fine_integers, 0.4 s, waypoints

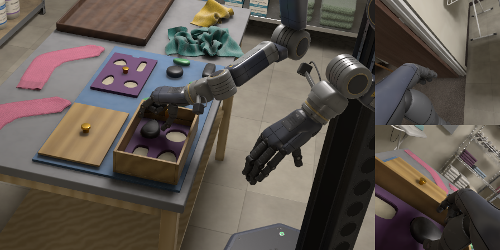R 470 -183 64, 30 -21 -93, 76 -54 36, 37, tips 15 11 124, 15 82 126, 6 43 74, -10 40 66, -21 39 59. L 397 334 284, 0 0 -100, -100 0 0, 96, tips 15 12 123, 21 -106 124, 4 -106 125, -13 -107 122, -28 -104 102. Base. Camera 961 1121 1025, -34 -75 -57, -93 36 8
46990,-18253,6428,24864,12920,2464,3731,1540,1051,12442,1475,8226,12554,632,4340,7435,-995,4036,6603,-2125,3897,5945,39697,33392,28423,22199,-22191,-8,9600,1505,1199,12309,2110,-10566,12423,401,-10620,12530,-1255,-10690,12154,-2815,-10437,10222,0,0,0

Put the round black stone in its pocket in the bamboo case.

44503,-21900,11501,26844,14755,643,4735,1483,374,12444,1475,8926,12554,634,4341,7446,-999,4039,6583,-2135,3914,5879,39681,33368,28438,22208,-22201,-4,9600,1505,1199,12309,2111,-10566,12423,401,-10620,12530,-1255,-10690,12154,-2815,-10437,10222,5,3,1
